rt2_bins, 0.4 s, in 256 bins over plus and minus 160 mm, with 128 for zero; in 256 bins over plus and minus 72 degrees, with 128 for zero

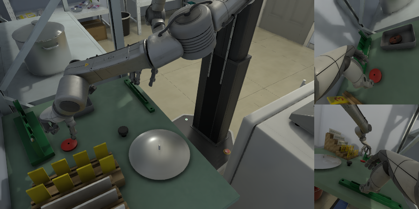R 414 -17 931, 48 34 -81, 87 -7 49, 62, tips 12 12 134, 25 90 136, 6 89 135, -11 90 131. L 780 23 911, 0 0 -100, -52 85 0, 61, tips 12 -12 134, 26 -89 135, 7 -90 135, -11 -43 71. Base. Camera 841 613 1476, -46 -59 -66, -78 62 0

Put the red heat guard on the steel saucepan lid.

0 128 128 127 128 128 128 103 128 128 128 128 128 128 128 128 128 128 128 128 128 128 111 128 128 128 104 128 128 128 128 128 128 128 128 128 128 128 128 128 128 128
